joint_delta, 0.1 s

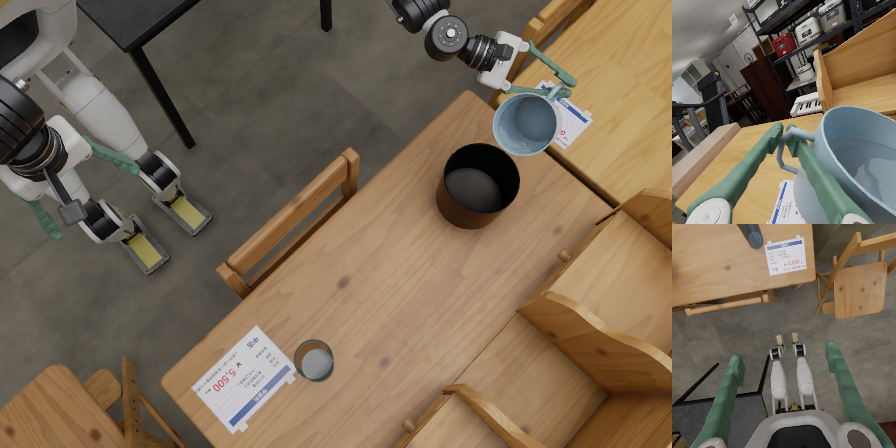R joints 156 7 -99 105 -75 39 -170, 434 -22 499, 0 0 -100, 0 -100 0, 124. L joints 103 61 -123 64 24 -32 -106, 784 746 298, 89 43 -15, 27 -76 -58, 4. Torso joints 484. Camera 882 36 1278, -21 20 -96, 70 71 -1

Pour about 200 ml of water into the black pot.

R500502501504501499503500 L476493511496530484453497
